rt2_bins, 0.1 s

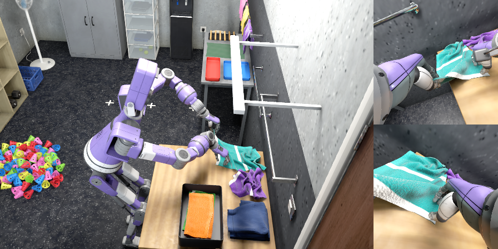R 617 59 809, 1 0 -100, 97 -25 1, 30, tips 15 24 124, 21 69 125, 4 69 125, -12 70 122. L 572 238 891, 9 -26 -96, -100 -2 -9, 0, tips 15 -40 125, 22 -51 126, 4 -47 125, -12 -47 121. Base. Camera 391 -1412 2391, 0 75 -66, 100 2 2

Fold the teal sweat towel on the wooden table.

0 127 128 125 128 127 128 176 128 128 128 128 128 128 128 128 128 128 128 128 128 128 128 128 128 128 255 128 128 128 128 128 128 128 128 128 128 128 128 128 128 128
